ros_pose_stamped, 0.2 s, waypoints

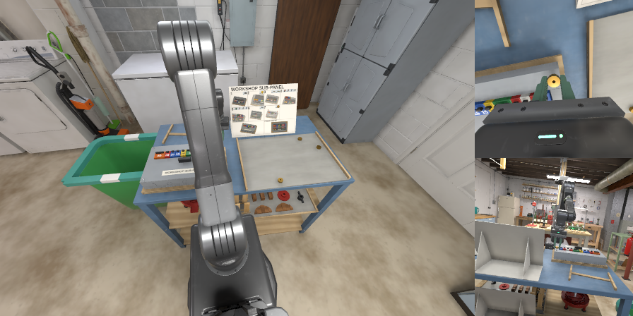R 567 -37 112, 0 0 -100, -17 -99 0, 25. Camera -90 -14 667, 66 -12 -74, -18 -98 0
pose: {position: {x: 0.5667, y: -0.0372, z: 0.1116}, orientation: {x: 0.996, y: -0.085, z: -0.001, w: 0.001}}
gripper: {position: 0.0246}

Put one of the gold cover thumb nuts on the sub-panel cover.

pose: {position: {x: 0.5668, y: -0.0371, z: 0.1039}, orientation: {x: 0.996, y: -0.085, z: -0.001, w: 0.001}}
gripper: {position: 0.0000}
